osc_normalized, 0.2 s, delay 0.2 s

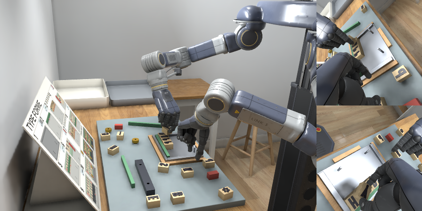R 471 -42 88, 8 -18 -98, -37 91 -20, 16, tips 15 25 124, 15 68 125, 7 44 63, -10 41 57, -22 41 51. L 439 143 84, 10 6 -99, -6 100 5, 23, tips 15 -20 124, 15 -73 125, 6 -43 74, -10 -40 66, -21 -40 59. Base. Camera 756 858 518, -25 -90 -35, -97 26 3

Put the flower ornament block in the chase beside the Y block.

[-0.001, 0.127, 0.005, -0.014, -0.019, 0.503, 0.98, 0.000, 0.000, 0.000, 0.000, 0.000, 0.000, 0.000, 0.000, 0.000, 0.000, 0.000, 0.000, 0.000, 0.000, 0.000, -0.040, 0.162, -0.003, -0.035, -0.052, 0.492, 0.51, 0.000, 0.000, 0.000, 0.000, 0.000, 0.000, 0.000, 0.000, 0.000, 0.000, 0.000, 0.000, 0.000, 0.000, 0.000, 0.000, 0.000, 0.000]
